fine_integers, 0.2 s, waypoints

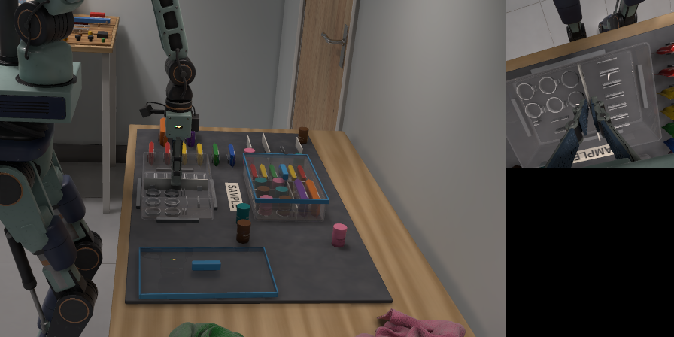R 360 -128 53, 0 0 -100, 0 100 0, 9. Base. Camera 298 -1783 822, 14 90 -41, 99 -12 8
36012,-12822,5286,-65,31370,-20,922,0,0,0

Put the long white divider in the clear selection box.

36013,-12822,5987,-63,31382,-21,1678,-12,-17,1
